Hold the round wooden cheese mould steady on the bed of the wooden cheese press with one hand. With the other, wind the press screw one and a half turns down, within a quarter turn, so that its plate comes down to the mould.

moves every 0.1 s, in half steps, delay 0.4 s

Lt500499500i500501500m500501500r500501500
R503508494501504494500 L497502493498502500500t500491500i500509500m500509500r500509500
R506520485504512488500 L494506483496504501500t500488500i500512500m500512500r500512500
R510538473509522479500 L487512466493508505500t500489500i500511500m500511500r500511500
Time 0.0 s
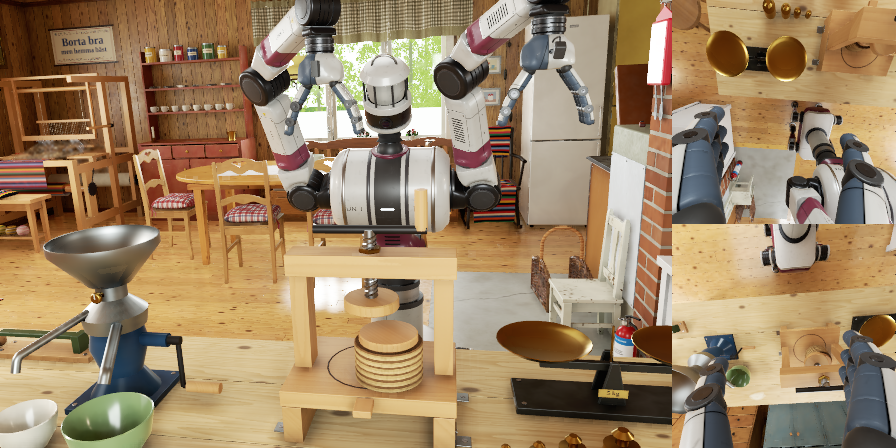C514 R494523543500600500598500481126t500425645i523574647m500574647r477574647e457498605 L598521515500600500402500519126t500576645i523426647m500426647r477426647e573499582

R517552464514532470500 L483516451491510509500t500492500i500511500m500511500r500511500
R522562461517538464500 L478518442486512510500t500493500i500511500m500511500r500511500
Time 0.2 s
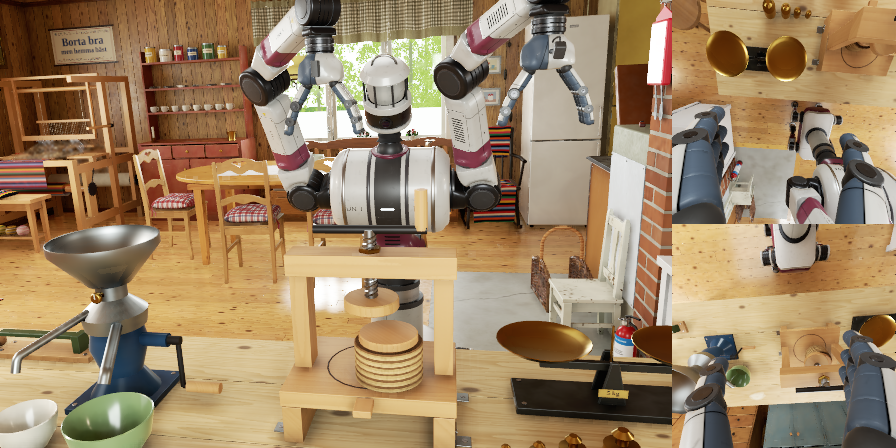C514 R494523543500600500598500481126t500425645i523574647m500574647r477574647e457498605 L598521515500600500402500519126t500575645i523427647m500427647r477427647e573499582

R527566463517544464500 L474518442486514510500t500494500i500511500m500511500r500511500
R530568472519546468500 L472516443484514512500t500494500i500511500m500511500r500511500
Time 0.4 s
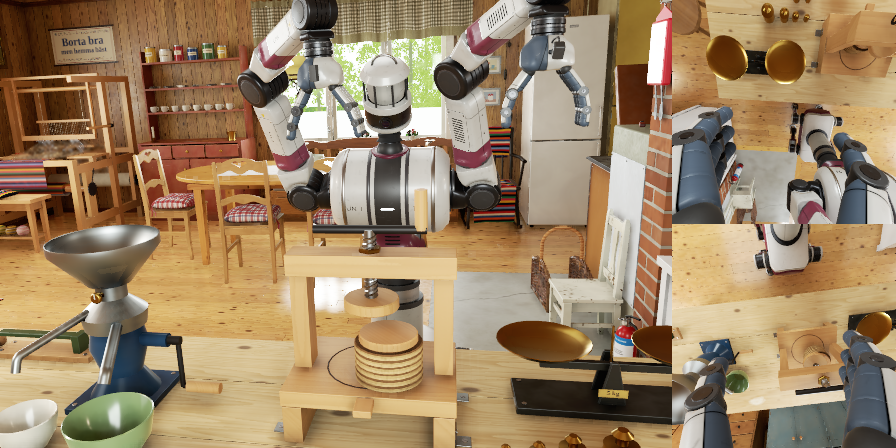C514 R495526541506600502597495475126t500425645i523574647m500574647r477574647e456499604 L597522513499600498402500521112t500566645i523436647m500436647r477436647e573499581

R531570478520548473500 L469516445484516514500t500493499i500511500m500511500r500511500
R531572482520550475500 L465514447484518516500t500492499i500511500m500511500r500511500
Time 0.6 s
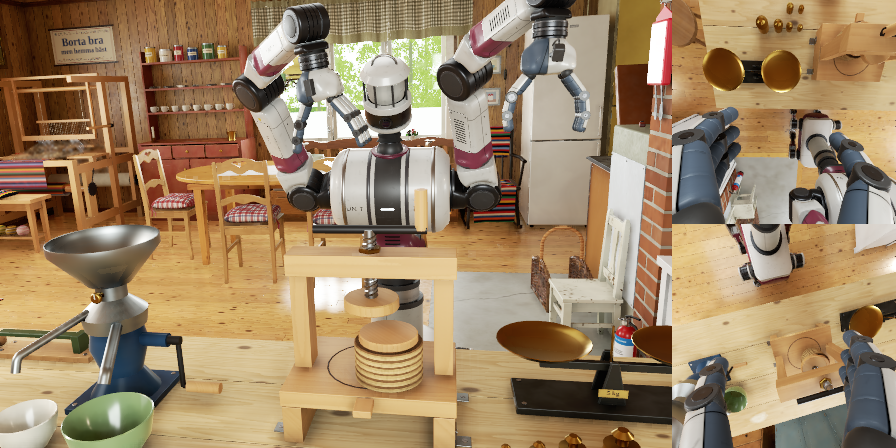C514 R497532537518598506592486462126t500425645i523574647m500574647r477574647e453501601 L595524507496600494403497525101t500562646i523443647m500443647r477443647e574500579

R528572486520552475500 L459512450483518518500t500491500i500511500m500511500r500511500
R522570489518552474500 L454508455483520520500t500490500i500512500m500512500r500512500
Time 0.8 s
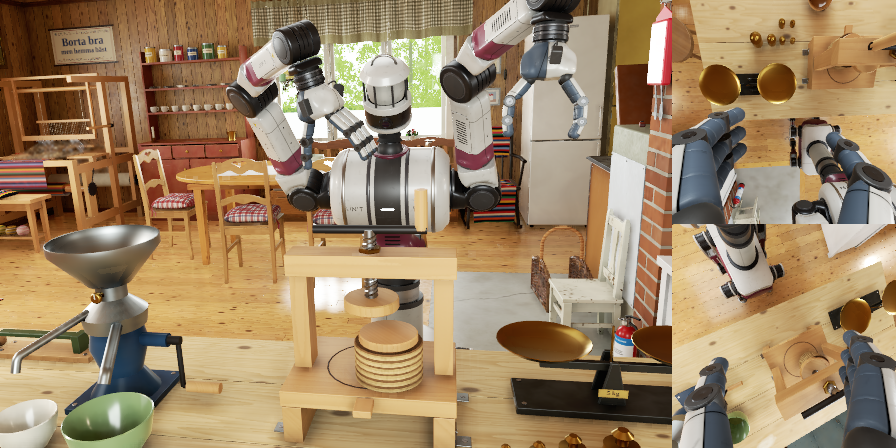C514 R501539533531595509582478447126t500425645i523574647m500574647r477574647e450504598 L592526501492599490405495530091t500558646i523449647m500449647r477449647e576501577

R516568488516550474500 L449504462483522522500t500490500i500512500m500512500r500512500
R514566488512548469500 L448502468481524522500t500490500i500511500m500512500r500512500
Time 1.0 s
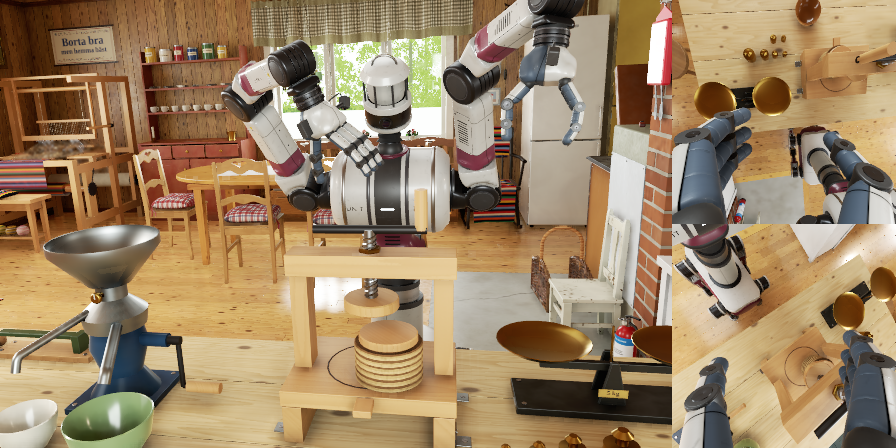C514 R504547531542590510569476432126t500425645i523574647m500574647r477574647e447506596 L589528495486598485407492537080t500554645i523456647m500456647r477456647e577502575

R514564488511548467500 L447500474481524523500t500490500i500506500m500506500r500506500
R514562490509548467500 L445498478482524524500t500488500i500504500m500504500r500504500e504500501
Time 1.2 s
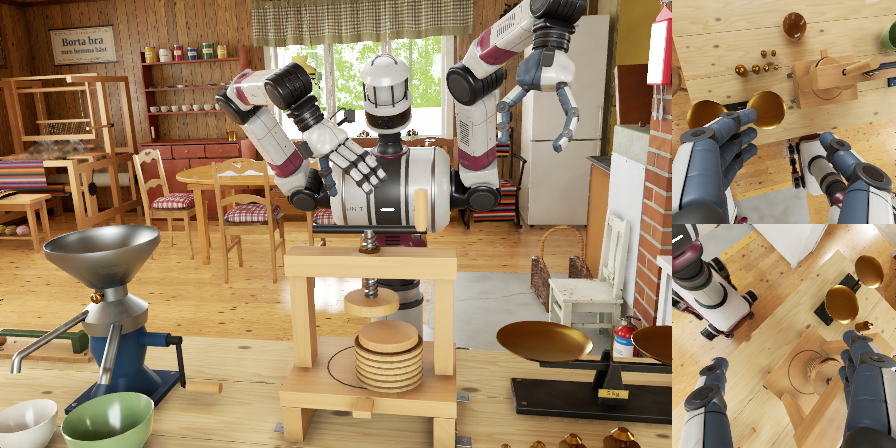C514 R508556529554584506547476415126t500425645i523574647m500574647r477574647e441509597 L582529488476595479412488546066t500548645i523465647m500465647r477465647e579503572

R517560492507548465500 L444496482482524524500t500488500e502500500
R519558495505548466500 L444500482481524523500t500495500
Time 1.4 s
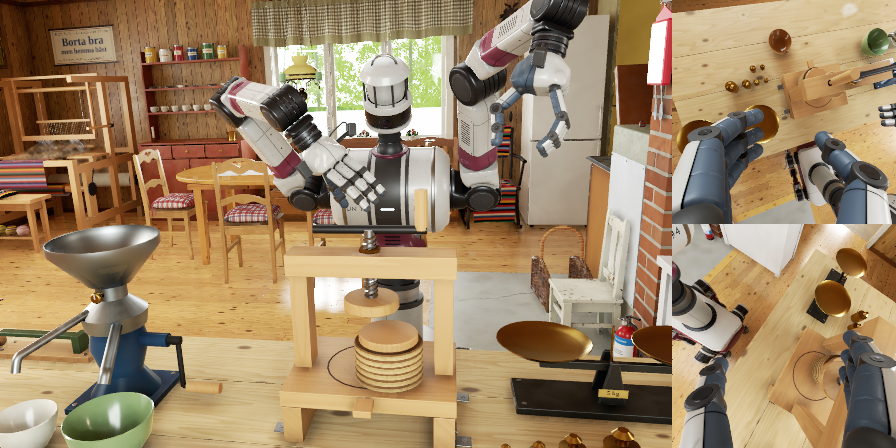C514 R509561528560580502534477409126t500425645i523574647m500574647r477574647e439510597 L578529485469592477416485552056t500544645i523470647m500470647r477470647e580503572

R519554497503548468500 L444498484481522523500t500491497i500506498m500506498r500506498
R518550501502548472500 L444498484481522523500t500495500i500501500m500501500r500501500
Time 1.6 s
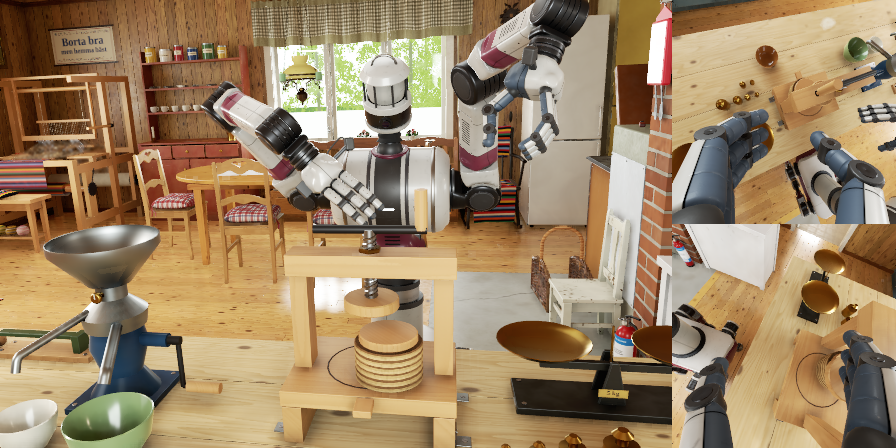C514 R511568527569572494514478404126t500425645i523574647m500574647r477574647e434512598 L572529482459587474422482560046t500539645i523474647m500474647r477474647e581502572

R516548502503546476500 L442498484479522523500t500493498i500503499m500503499r500503499
R512546502503546480500 L441500486478520525500t500487497i500505499m500505499r500505499
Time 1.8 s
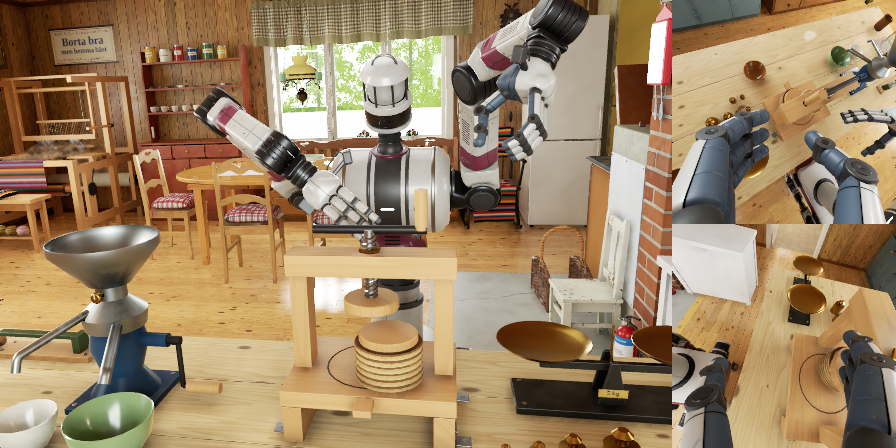C514 R513574526576563483494480402126t500425645i523574647m500574647r477574647e428516600 L566529480450582472430480568039t500532646i523475647m500475647r477475647e581503572

R506542499502546484500 L443498488480520525500t500499500i500498500m500498500r500498500
R499540496502548488500 L445496492481522523500
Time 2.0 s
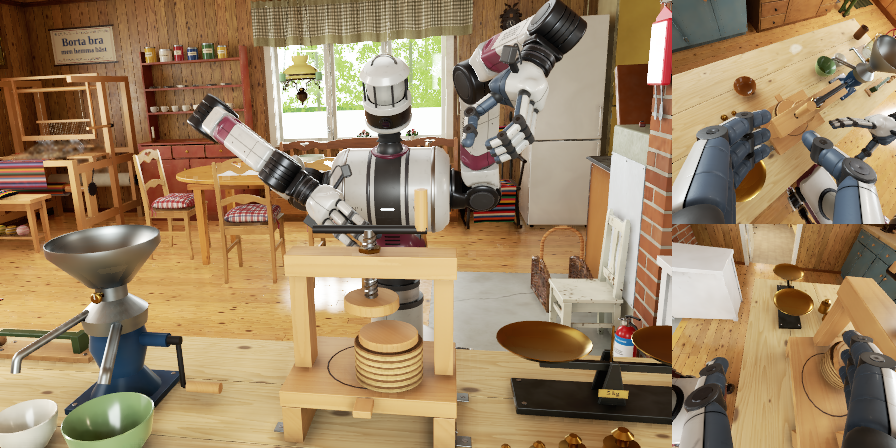C514 R515580525578555470475483405126t500425645i523574647m500574647r477574647e424519600 L560528478441575471437480575033t500529644i523478646m500478646r477478646e582502572

R493538489499548490500 L444500494479522521500t500505502i500496501e506506487
R489534478497548492500e516520460 L446504496481522523500e504508488
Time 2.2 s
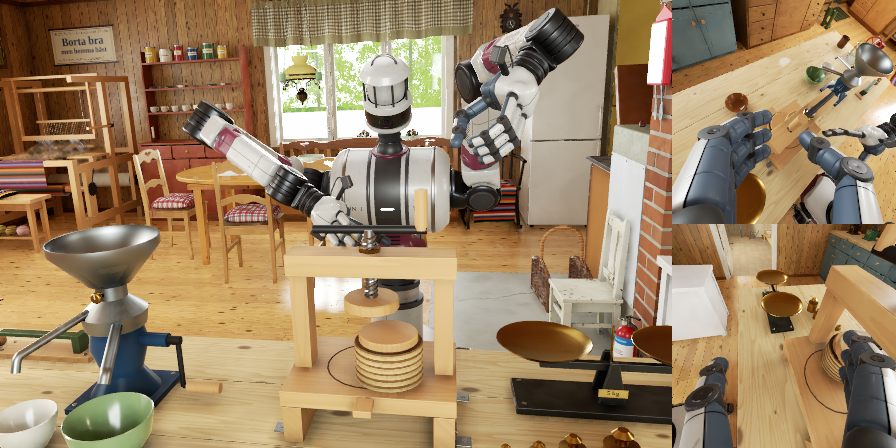C514 R517585525576549458458487410126t500425645i523574647m500574647r477574647e420523600 L553528476433568471445481582029t500525644i523478646m500479646r477479646e583502571

R486530470495550493500e525518451 L447508501481522523500
R488524460493552493500e537522441 L451512505481522523500e505508493
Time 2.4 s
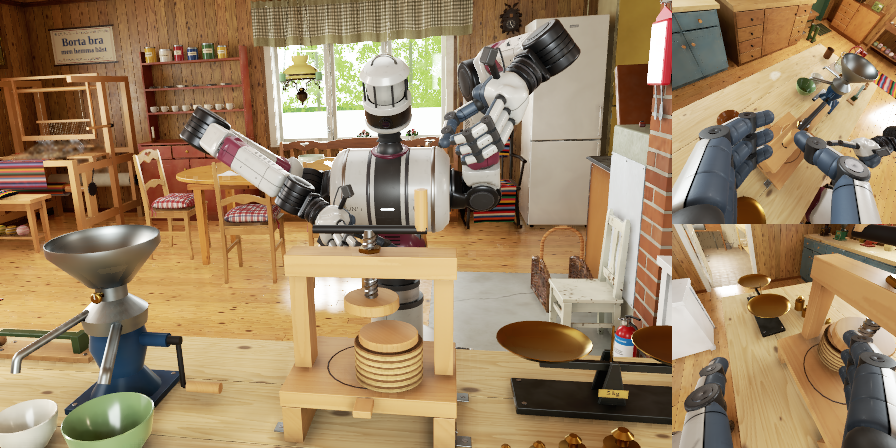C514 R517589525570545445443491418126t500425645i523574647m500574647r477574647e419526599 L547527475425559472453483587025t500522643i523479646m500479646r477479646e584502571

R489520452489552490500e548528432 L448520509481520523500e510508487
R493512449485548490500e556530429 L450526513482518524500e512508486
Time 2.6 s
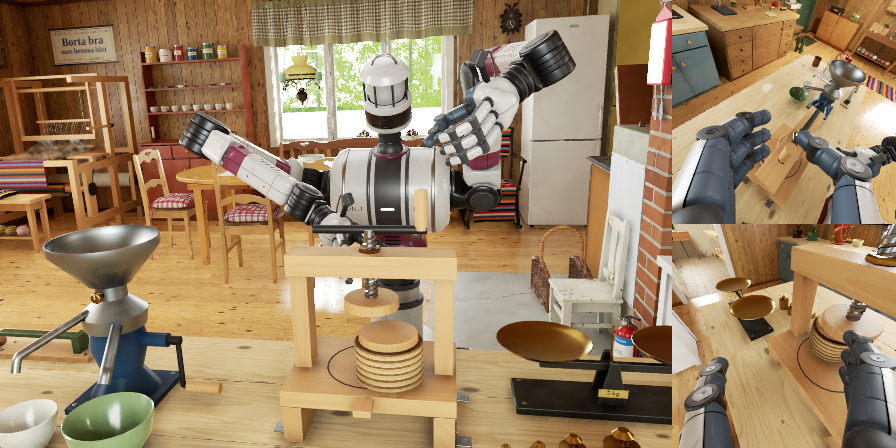C514 R516593523561543434429493430126t500425645i523574647m500574647r477574647e418529596 L541527475418551474462486592030t500524644i523476646m500477646r477477646e585503570

R499508449484544488500 L460530514487516522500
R504504458485536490500 L470524512490510517500
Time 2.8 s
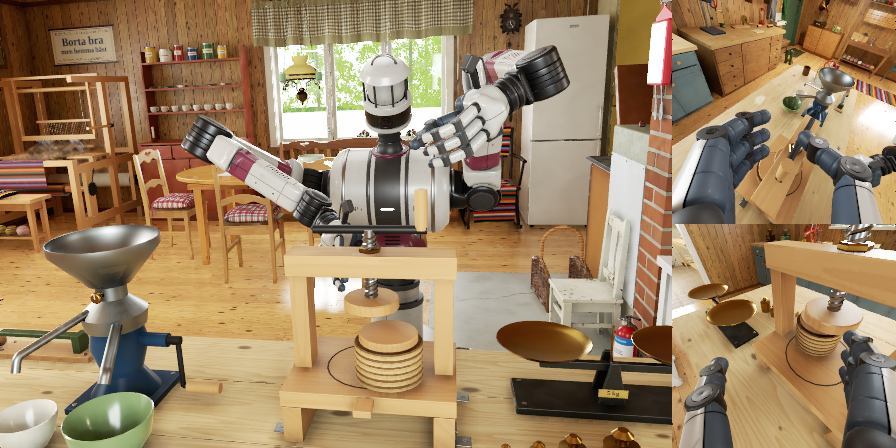C514 R514596519549540423417494444126t500425645i523574647m500574647r477574647e421531591 L535528475412542477471490595031t500525645i523476647m500476646r477476646e585504568

R504500474487526492500 L479518509492506511500
R503498490491514495500 L487508508
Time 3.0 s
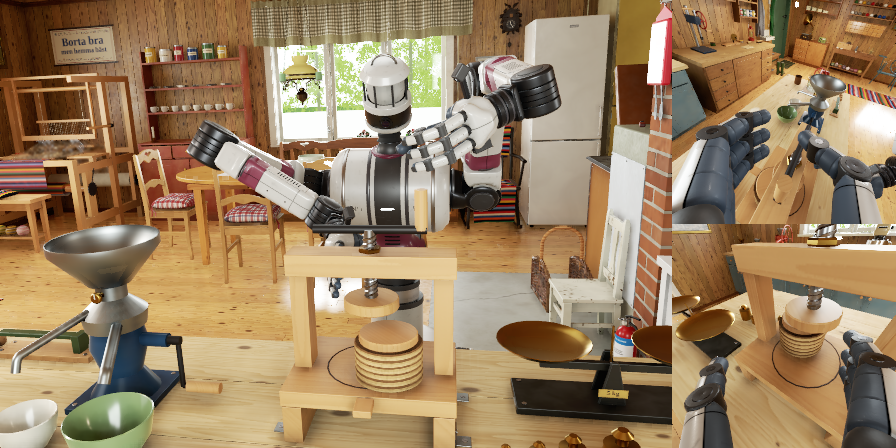C514 R513598514535535413408495461126t500425645i523574647m500574647r477574647e426534584 L529530476407533481478495597031t500525645i523476647m500476646r477476646e586505567

R501500496 L495504503500502502500
hold
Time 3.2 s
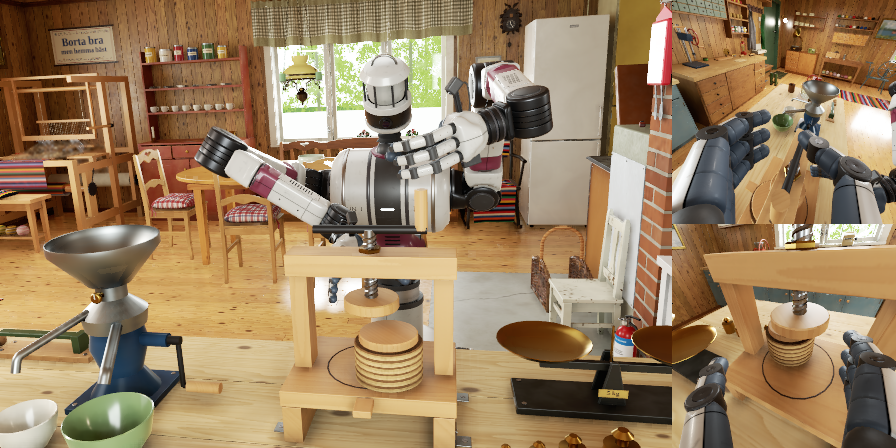C514 R513598508523529407403498475126t500425645i523574647m500574647r477574647e432538577 L525533478404525485484498599031t500525645i523476647m500476646r477476646e587506565

hold
R500502498 L500502500t500499500i500501500
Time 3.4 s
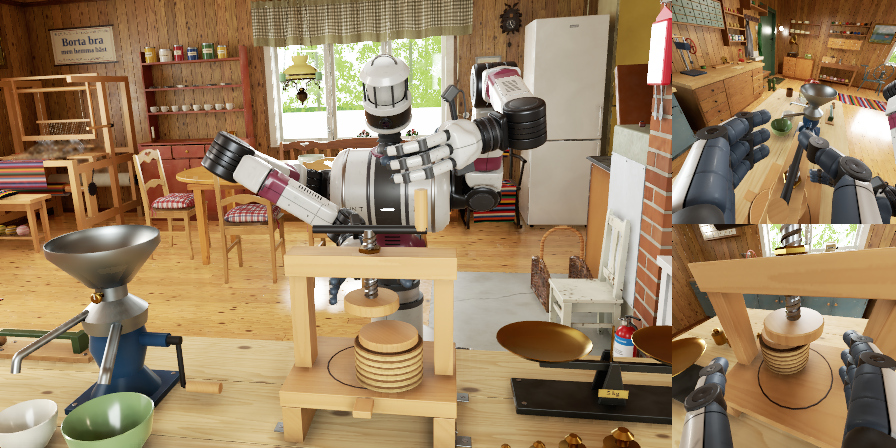C514 R513598506517525405401500483126t500425645i523574647m500574647r477574647e437540572 L523535479403521486485500599031t500525645i523476647m500476646r477476646e588506565

R501512490496500499500 L502512498t500495500i500505500m500504500r500504500
R501526478492500499500 L503526496
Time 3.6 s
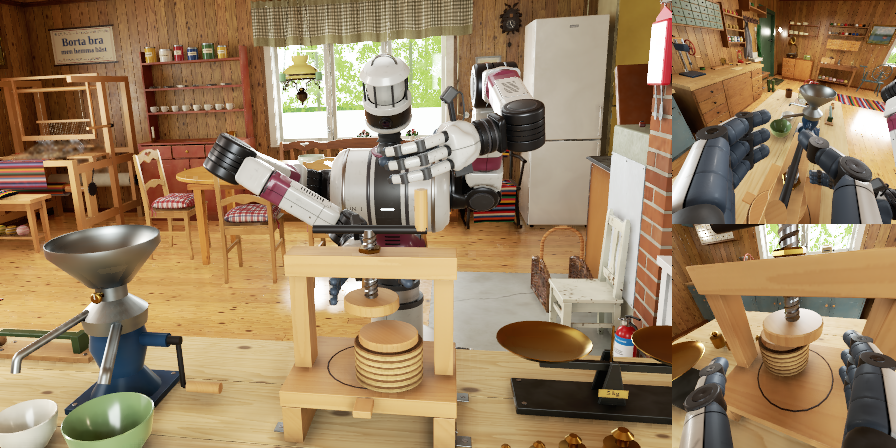C514 R513598506516524404401500484126t500425645i523574647m500574647r477574647e438541571 L523535479403521486486500599031t500525645i523476647m500476646r477476646e588507565

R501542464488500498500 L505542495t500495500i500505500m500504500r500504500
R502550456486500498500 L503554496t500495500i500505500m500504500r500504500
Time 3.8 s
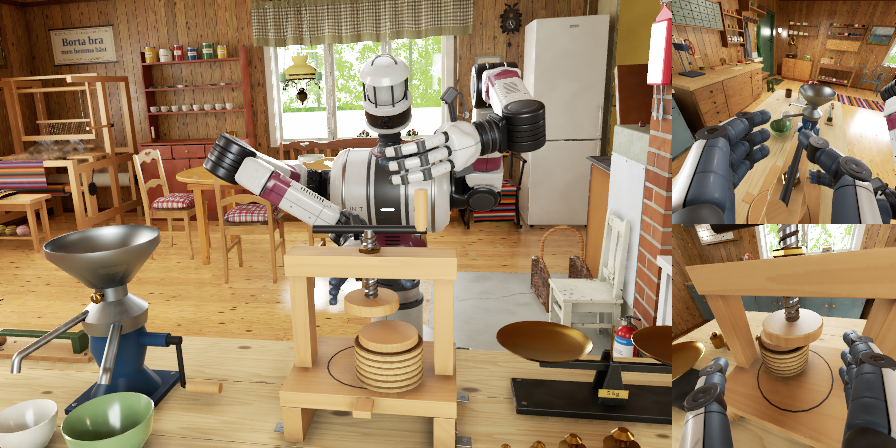C514 R513598506516524404401500484126t500425645i523574647m500574647r477574647e438541571 L523535479403521486486500599031t500525645i523476647m500476646r477476646e588507564

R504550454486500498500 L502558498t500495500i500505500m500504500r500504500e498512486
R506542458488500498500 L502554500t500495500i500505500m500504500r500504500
